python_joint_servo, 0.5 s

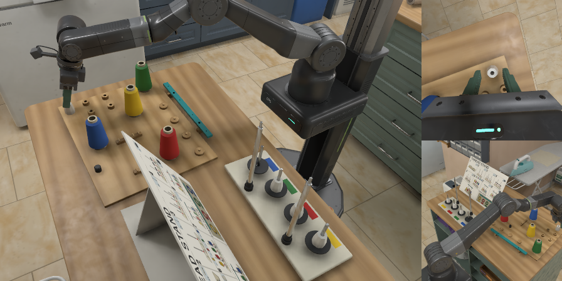R joints 16 71 25 0 66 -1, 824 -282 65, 29 -8 -95, -26 -97 0, 44. Torso joints 464. Base. Camera 902 659 764, -38 -58 -72, -86 52 4
arm.servo_j([0.275, 1.242, 0.442, 0.003, 1.153, -0.015])
arm.gripper.move(0.044)
torso.move(0.464)
base.move(0.000, 0.000, 0.000)

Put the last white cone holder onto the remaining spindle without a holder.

arm.servo_j([0.275, 1.275, 0.480, 0.001, 1.078, -0.017])
